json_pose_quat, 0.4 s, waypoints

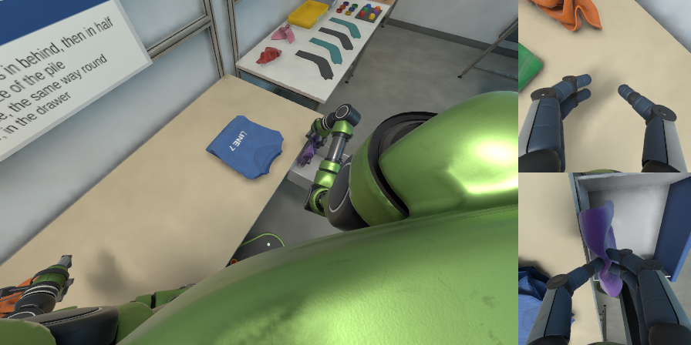R 449 -514 873, 0 0 -100, -85 -53 0, 0, tips 0 -7 141, 12 9 145, -12 10 146. L 314 540 968, 34 46 -82, 89 -43 12, 38, tips 0 28 145, 12 -27 146, -12 -27 146. Base. Head -26 63. Camera 89 -28 1595, 41 -20 -89, -43 -90 0
{"right": {"position": [0.449, -0.514, 0.873], "rotation": [0.000, -0.876, 0.482, 0.002], "gripper": 0.000, "thumb": [0.000, -0.007, 0.141], "index": [0.012, 0.009, 0.145], "middle": [-0.012, 0.010, 0.146]}, "left": {"position": [0.314, 0.540, 0.968], "rotation": [0.106, -0.798, -0.523, -0.280], "gripper": 0.038, "thumb": [0.000, 0.028, 0.145], "index": [0.012, -0.027, 0.146], "middle": [-0.012, -0.027, 0.146]}, "base": [0.000, 0.000, 0.000], "head": [-0.449, 1.099]}

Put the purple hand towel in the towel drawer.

{"right": {"position": [0.452, -0.505, 0.834], "rotation": [0.000, -0.874, 0.486, -0.002], "thumb": [0.000, 0.017, 0.127], "index": [0.012, -0.013, 0.133], "middle": [-0.012, -0.016, 0.132]}, "left": {"position": [0.314, 0.540, 0.967]}, "head": [-0.448, 1.099]}
